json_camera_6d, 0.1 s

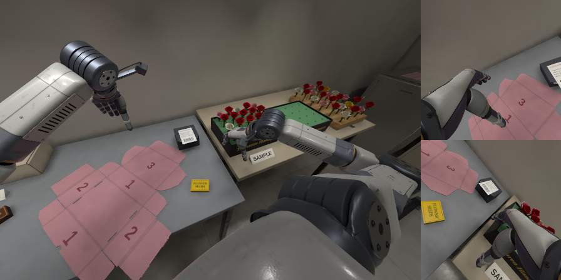R 102 45 617, 1 72 70, -65 -52 55, 96, tips 15 -12 123, 21 106 124, 4 106 125, -11 107 121, -23 108 99. L -299 -73 497, 0 72 69, 63 54 -56, 96, tips 15 12 123, 21 -106 124, 4 -106 125, -13 -107 122, -28 -104 102. Base. Head -39 44. Camera 596, 0 -72 -69
{"right": {"position": [0.102, 0.045, 0.617], "rotation": [-0.757, 0.458, -0.466, -0.654, -0.524, 0.546], "gripper": 0.096, "thumb": [0.015, -0.012, 0.123], "index": [0.021, 0.106, 0.124], "middle": [0.004, 0.106, 0.125], "ring": [-0.011, 0.107, 0.121], "little": [-0.023, 0.108, 0.099]}, "left": {"position": [-0.299, -0.073, 0.497], "rotation": [0.778, -0.435, 0.453, 0.628, 0.539, -0.561], "gripper": 0.096, "thumb": [0.015, 0.012, 0.123], "index": [0.021, -0.106, 0.124], "middle": [0.004, -0.106, 0.125], "ring": [-0.013, -0.107, 0.122], "little": [-0.028, -0.104, 0.102]}, "base": [0.000, 0.000, 0.000], "head": [-0.679, 0.765]}

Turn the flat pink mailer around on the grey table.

{"right": {"position": [0.109, 0.045, 0.618], "rotation": [-0.777, 0.435, -0.455, -0.629, -0.540, 0.559], "gripper": 0.096, "thumb": [0.015, -0.012, 0.123], "index": [0.021, 0.106, 0.124], "middle": [0.004, 0.106, 0.125], "ring": [-0.013, 0.107, 0.122], "little": [-0.030, 0.101, 0.104]}, "left": {"position": [-0.296, -0.074, 0.496], "rotation": [0.778, -0.434, 0.454, 0.628, 0.540, -0.560], "gripper": 0.096, "thumb": [0.015, 0.012, 0.123], "index": [0.021, -0.106, 0.124], "middle": [0.004, -0.106, 0.125], "ring": [-0.013, -0.107, 0.122], "little": [-0.028, -0.104, 0.102]}, "base": [0.001, 0.001, -0.010], "head": [-0.679, 0.765]}
